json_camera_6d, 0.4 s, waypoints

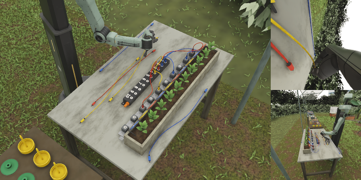R 148 -388 2130, 67 -7 74, -61 -62 49, 0, tips 19 43 148, 22 70 150, 8 53 80, -14 50 71. Base. Camera 2270, 0 -63 -77
{"arm": {"position": [0.148, -0.388, 2.130], "rotation": [-0.425, 0.780, 0.460, -0.613, -0.622, 0.487], "gripper": 0.000, "thumb": [0.019, 0.043, 0.148], "index": [0.022, 0.070, 0.150], "middle": [0.008, 0.053, 0.080], "ring": [-0.014, 0.050, 0.071]}, "base": [0.000, 0.000, 0.000]}

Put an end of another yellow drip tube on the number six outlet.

{"arm": {"position": [0.123, -0.381, 2.091], "rotation": [-0.609, 0.608, 0.509, -0.230, -0.750, 0.621], "gripper": 0.000, "thumb": [0.020, 0.052, 0.146], "index": [0.023, 0.061, 0.147], "middle": [0.008, 0.054, 0.077], "ring": [-0.014, 0.052, 0.068]}, "base": [0.000, 0.000, 0.000]}
